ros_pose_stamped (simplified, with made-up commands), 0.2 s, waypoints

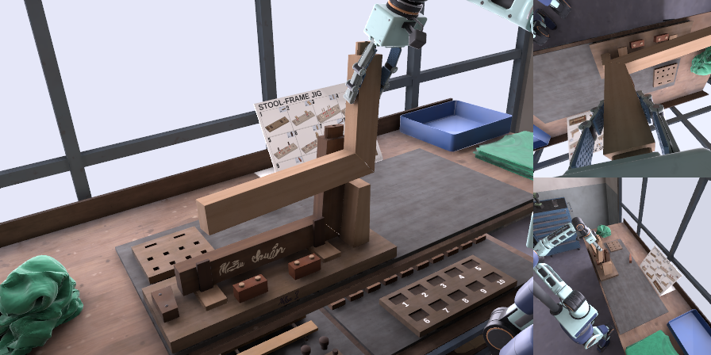R 448 187 432, 41 -4 -91, 40 91 14, 62. Base. Camera 58 1147 731, 51 -74 -43, -84 -54 -7
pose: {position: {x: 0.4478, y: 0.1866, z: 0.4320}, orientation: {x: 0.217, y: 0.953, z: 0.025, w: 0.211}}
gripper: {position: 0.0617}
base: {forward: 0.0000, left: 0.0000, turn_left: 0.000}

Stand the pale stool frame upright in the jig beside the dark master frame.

pose: {position: {x: 0.4616, y: 0.2185, z: 0.4125}, orientation: {x: 0.245, y: 0.940, z: 0.034, w: 0.233}}
gripper: {position: 0.0488}
base: {forward: 0.0001, left: 0.0001, turn_left: 0.000}
